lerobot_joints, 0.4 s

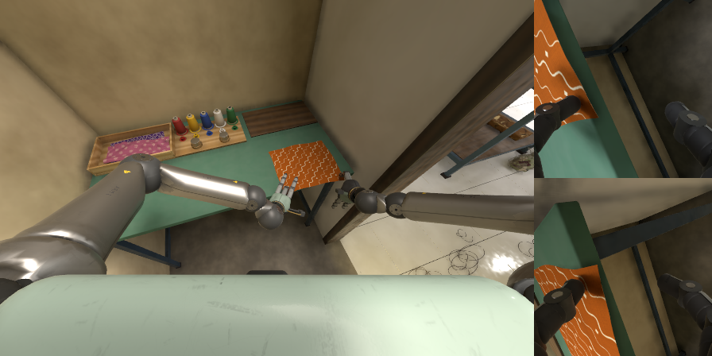R joints 71 66 -122 113 5 -47 -79, 539 -327 788, 71 -3 -71, -71 4 -71, 64, tips 0 -43 145, 23 99 132, 0 38 147, -23 100 131. L joints 64 16 -109 107 -33 -66 127, 466 -71 785, 61 -26 -75, -70 28 -66, 74, tips 0 47 145, 23 -102 129, 0 -45 146, -23 -103 129. Torso joints 743. Base. Head 0 56. Camera 123 -1 1460, 56 0 -83, 0 -100 0
{"right_j1.pos": 70.9, "right_j2.pos": 66.0, "right_j3.pos": -122.1, "right_j4.pos": 113.4, "right_j5.pos": 5.2, "right_j6.pos": -46.6, "right_j7.pos": -79.0, "right_grip.pos": 50, "right_thumb_x.pos": 0.0, "right_thumb_y.pos": -43.5, "right_thumb_z.pos": 145.2, "right_index_x.pos": 23.0, "right_index_y.pos": 99.3, "right_index_z.pos": 132.1, "right_middle_x.pos": 0.0, "right_middle_y.pos": 37.8, "right_middle_z.pos": 146.7, "right_ring_x.pos": -23.0, "right_ring_y.pos": 100.4, "right_ring_z.pos": 131.2, "left_j1.pos": 64.3, "left_j2.pos": 16.5, "left_j3.pos": -109.1, "left_j4.pos": 107.5, "left_j5.pos": -32.8, "left_j6.pos": -65.7, "left_j7.pos": 127.0, "left_grip.pos": 59, "left_thumb_x.pos": 0.0, "left_thumb_y.pos": 46.8, "left_thumb_z.pos": 144.9, "left_index_x.pos": 23.0, "left_index_y.pos": -102.4, "left_index_z.pos": 129.0, "left_middle_x.pos": 0.0, "left_middle_y.pos": -44.7, "left_middle_z.pos": 146.4, "left_ring_x.pos": -23.0, "left_ring_y.pos": -102.8, "left_ring_z.pos": 128.9, "t1.pos": 743.5, "forward.pos": 0.0, "left.pos": 0.0, "turn_left.pos": 0.0, "pan.pos": 0.0, "tilt.pos": 56.0}

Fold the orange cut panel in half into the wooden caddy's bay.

{"right_j1.pos": 71.3, "right_j2.pos": 66.1, "right_j3.pos": -121.6, "right_j4.pos": 113.4, "right_j5.pos": 4.1, "right_j6.pos": -46.5, "right_j7.pos": -78.5, "right_grip.pos": 41, "right_thumb_x.pos": 0.0, "right_thumb_y.pos": -36.4, "right_thumb_z.pos": 145.2, "right_index_x.pos": 23.0, "right_index_y.pos": 102.2, "right_index_z.pos": 129.3, "right_middle_x.pos": 0.0, "right_middle_y.pos": 31.8, "right_middle_z.pos": 146.7, "right_ring_x.pos": -23.0, "right_ring_y.pos": 102.6, "right_ring_z.pos": 129.2, "left_j1.pos": 64.0, "left_j2.pos": 16.6, "left_j3.pos": -107.6, "left_j4.pos": 107.2, "left_j5.pos": -34.2, "left_j6.pos": -65.4, "left_j7.pos": 126.9, "left_grip.pos": 48, "left_thumb_x.pos": 0.0, "left_thumb_y.pos": 40.0, "left_thumb_z.pos": 144.9, "left_index_x.pos": 23.0, "left_index_y.pos": -102.3, "left_index_z.pos": 129.1, "left_middle_x.pos": 0.0, "left_middle_y.pos": -36.6, "left_middle_z.pos": 146.4, "left_ring_x.pos": -23.0, "left_ring_y.pos": -103.0, "left_ring_z.pos": 129.4, "t1.pos": 743.5, "forward.pos": 0.0, "left.pos": 0.1, "turn_left.pos": 0.0, "pan.pos": 0.0, "tilt.pos": 56.0}
